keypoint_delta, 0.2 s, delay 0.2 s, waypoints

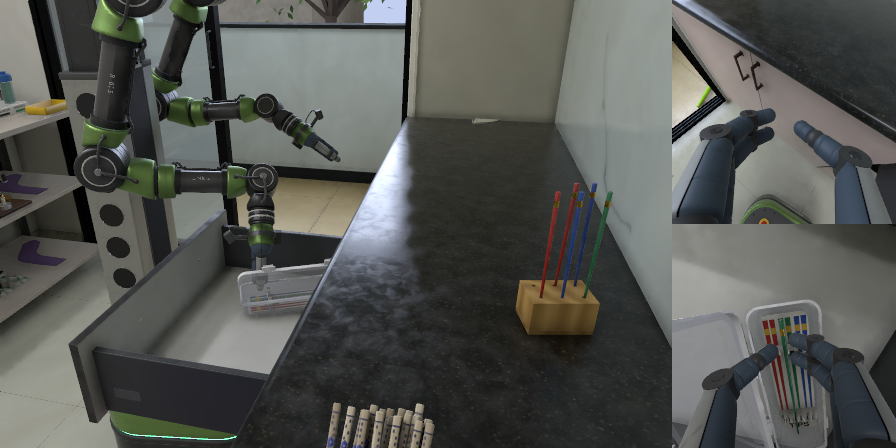R -188 650 1093, -9 100 -1, -15 0 99, 12, tips 0 -15 145, 12 14 146, -12 14 147. L -13 480 1534, 72 64 27, 35 0 -94, 20, tips 0 20 145, 12 -18 147, -12 -18 147. Base. Camera 727, 0 42 91, 100 1 0

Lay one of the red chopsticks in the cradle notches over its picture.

R516436492540500554564488543t500500500i500499500m500499500 L501501499497499505501499496t500500500i500500500m500500500 B500499500
